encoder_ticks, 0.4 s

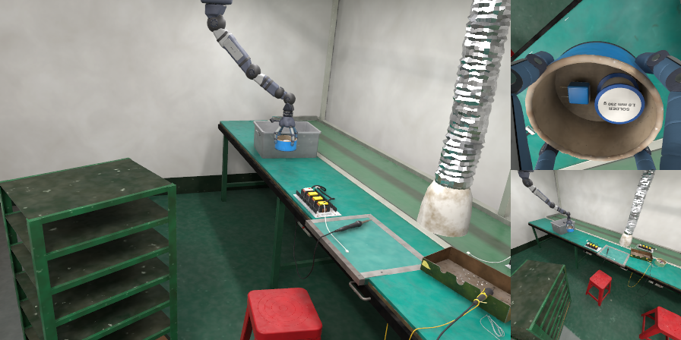R joints 20 36 31 13 -66 -52, 415 -192 168, -3 -9 -100, 94 33 -6, 122, tips 0 -67 147, 64 -1 147, 0 71 147, -73 -1 148. Torso joints 631. Base. Camera -175 -2509 849, 17 92 -34, 99 -16 6
2274,2456,2399,2198,1296,1462,122,0,-67,147,64,-1,147,0,71,147,-73,-1,148,631,0,0,2048

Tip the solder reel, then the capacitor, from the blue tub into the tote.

2243,2541,2385,1996,1219,1906,107,0,-53,148,41,1,146,4,49,148,-52,-7,149,631,0,0,2048
